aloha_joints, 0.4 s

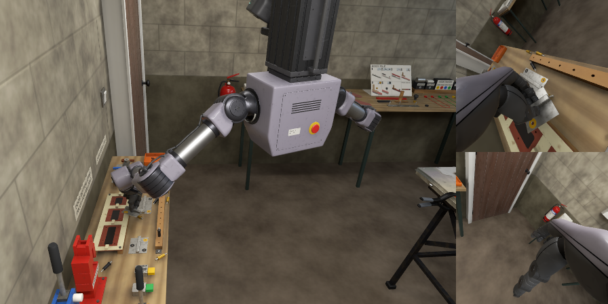R joints 2 62 133 47 -81 37, 454 -396 1216, 0 0 -100, 100 0 0, 96, tips 15 -12 123, 26 105 124, 5 106 125, -16 106 122, -40 102 103. L joints -24 56 97 73 -43 -50, 340 512 919, 0 16 -99, -73 67 11, 8, tips 15 -34 124, 21 -56 126, 5 -56 125, -12 -43 56, -28 -40 51. Torso joints 792. Base. Camera -965 788 1892, 77 -43 -46, -46 -88 5
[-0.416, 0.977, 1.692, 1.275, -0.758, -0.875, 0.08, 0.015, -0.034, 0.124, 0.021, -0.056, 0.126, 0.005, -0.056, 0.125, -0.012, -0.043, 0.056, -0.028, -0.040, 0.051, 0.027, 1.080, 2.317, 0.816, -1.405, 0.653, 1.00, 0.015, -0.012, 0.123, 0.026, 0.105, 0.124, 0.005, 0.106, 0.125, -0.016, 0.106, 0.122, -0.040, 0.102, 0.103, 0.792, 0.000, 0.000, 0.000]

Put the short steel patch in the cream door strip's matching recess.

[-0.375, 0.809, 1.725, 0.667, -0.734, -0.159, 0.00, 0.017, -0.054, 0.116, 0.020, -0.045, 0.121, 0.005, -0.047, 0.121, -0.012, -0.043, 0.056, -0.028, -0.040, 0.051, 0.027, 1.079, 2.317, 0.816, -1.406, 0.652, 1.00, 0.015, -0.012, 0.123, 0.026, 0.105, 0.124, 0.005, 0.106, 0.125, -0.016, 0.106, 0.122, -0.040, 0.102, 0.103, 0.792, 0.000, 0.000, 0.000]
